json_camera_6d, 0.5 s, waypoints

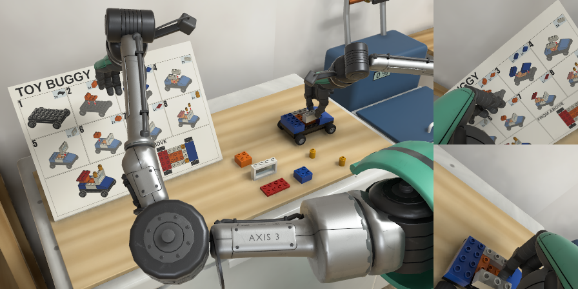R 252 -87 1197, 3 76 65, -40 -58 71, 3, tips 15 33 123, 18 58 125, 7 45 62, -10 43 56, -22 42 51. L -159 -82 893, 3 79 61, 47 53 -71, 96, tips 15 12 123, 21 -106 124, 4 -106 125, -13 -107 122, -28 -104 102. Base. Camera 759, -3 -79 -61
{"right": {"position": [0.252, -0.087, 1.197], "rotation": [-0.915, 0.283, -0.287, -0.402, -0.582, 0.707], "gripper": 0.003, "thumb": [0.015, 0.033, 0.123], "index": [0.018, 0.058, 0.125], "middle": [0.007, 0.045, 0.062], "ring": [-0.010, 0.043, 0.056], "little": [-0.022, 0.042, 0.051]}, "left": {"position": [-0.159, -0.082, 0.893], "rotation": [0.883, -0.307, 0.354, 0.468, 0.528, -0.709], "gripper": 0.096, "thumb": [0.015, 0.012, 0.123], "index": [0.021, -0.106, 0.124], "middle": [0.004, -0.106, 0.125], "ring": [-0.013, -0.107, 0.122], "little": [-0.028, -0.104, 0.102]}, "base": [0.000, 0.000, 0.000]}

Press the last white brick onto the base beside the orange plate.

{"right": {"position": [0.252, -0.083, 1.200], "rotation": [-0.926, 0.294, -0.237, -0.372, -0.605, 0.704], "gripper": 0.000, "thumb": [0.020, 0.057, 0.114], "index": [0.020, 0.034, 0.114], "middle": [0.007, 0.045, 0.062], "ring": [-0.010, 0.043, 0.055], "little": [-0.022, 0.042, 0.050]}, "left": {"position": [-0.160, -0.082, 0.893], "rotation": [0.883, -0.307, 0.354, 0.468, 0.528, -0.709], "gripper": 0.096, "thumb": [0.015, 0.012, 0.123], "index": [0.021, -0.106, 0.124], "middle": [0.004, -0.106, 0.125], "ring": [-0.013, -0.107, 0.122], "little": [-0.028, -0.104, 0.102]}, "base": [0.000, 0.000, 0.000]}
